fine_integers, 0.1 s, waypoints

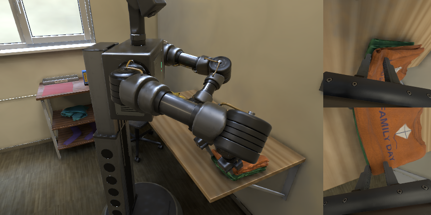R 484 -148 75, 29 37 -88, 73 50 46, 30. L 408 -35 75, 47 11 -88, 73 51 45, 30. Base. Camera 274 -857 723, -13 88 -45, 99 14 -1
48424,-14751,7522,13281,26394,7319,3023,40770,-3451,7517,13169,23950,4706,3019,0,0,0

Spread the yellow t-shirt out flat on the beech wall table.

47752,-15239,9028,13317,26470,7189,3023,40032,-4073,9079,13307,24315,4037,3019,7,0,1
